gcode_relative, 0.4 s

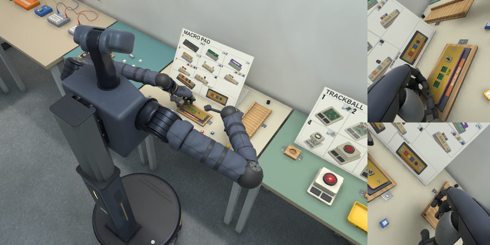R 443 -296 72, 0 0 -100, 97 22 0, 32, tips 15 14 108, 16 79 109, 6 43 74, -10 40 66, -21 39 59. L 452 -30 21, 0 0 -100, -82 58 0, 9, tips 18 -30 106, 18 -64 108, 7 -43 74, -10 -40 65, -21 -39 60. Base. Camera -413 -671 1236, 50 37 -78, 59 -80 -1

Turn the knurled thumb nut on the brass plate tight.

T1 G91 G1 X0.0 Y0.0 Z0.0 A0.0 B0.0 C0.0 S31.8
T2 G91 G1 X-2.3 Y1.8 Z0.3 A0.1 B0.0 C40.1 S8.8
